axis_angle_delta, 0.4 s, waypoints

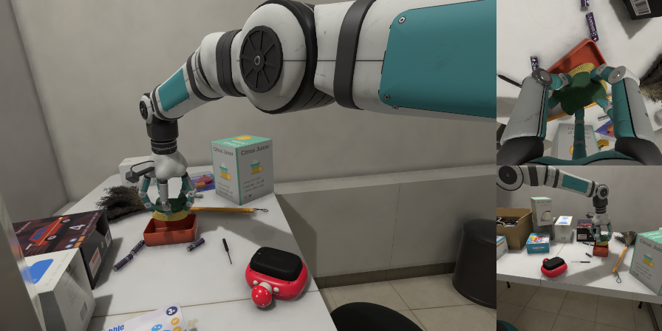R 705 -462 840, 12 -9 -99, 34 -93 13, 56, tips 0 -33 147, 40 -13 148, 21 31 148, -22 31 148, -41 -14 148. Camera 319 89 1129, 27 -91 -30, -96 -27 -6

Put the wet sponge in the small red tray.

position: 0.2 0.1 -3.1; rotation: 0.48 0.34 -0.81 0.6; gripper: 4.2; thumb: 0.0 0.2 0.0; index: -0.6 0.3 -0.1; middle: -0.3 -0.5 -0.2; ring: 0.3 -0.5 -0.1; little: 0.7 0.3 -0.1
